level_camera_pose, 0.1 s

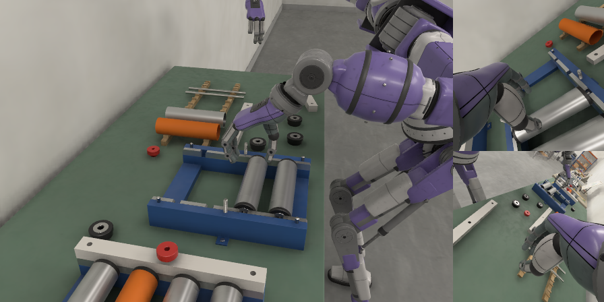R 118 362 1430, 0 100 1, 3 1 -100, 18, tips 15 30 124, 24 64 126, 6 63 125, -10 40 66. L 57 414 687, 0 100 1, 97 0 -23, 54, tips 15 -12 125, 21 -81 125, 4 -81 125, -12 -82 121. Base. Camera 1345, 0 51 86, 100 -1 0
R529591607500600501503501400018t500500500i500500500m500500500r500500500 L514604422500600501597500477054t500500500i500500500m500500500r500500500 B500500500

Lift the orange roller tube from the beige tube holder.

R529590607500600501503501400019t500499500 L514604421 B502512500
